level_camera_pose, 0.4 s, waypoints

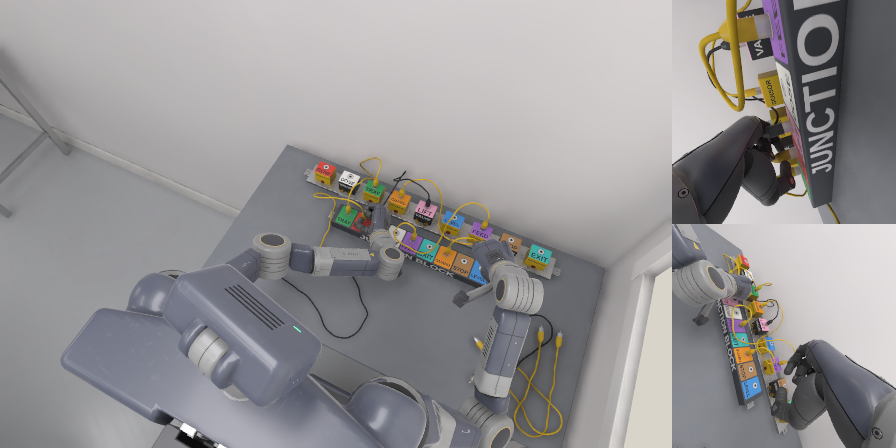R 320 1010 440, 23 96 15, -23 -9 97, 10, tips 17 29 106, 17 65 108, 6 43 75, -10 40 66, -22 39 60. L 37 1182 690, -68 45 58, -62 5 -78, 5, tips 17 -33 106, 18 -62 108, 7 -43 70, -10 -41 62, -21 -40 56. Base. Camera 1236, -3 87 49, 100 3 0
R580752360523596515477491597010t500500500i500500500m500500500r500500500l500500500 L509795422432545558438505422005t500500500i500500500m500500500r500500500l500500500 B500500500

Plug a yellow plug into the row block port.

R580753360523596515477491597010 L509795423432545558438505422011t500504500i499496500m500500505r500500503l500500503
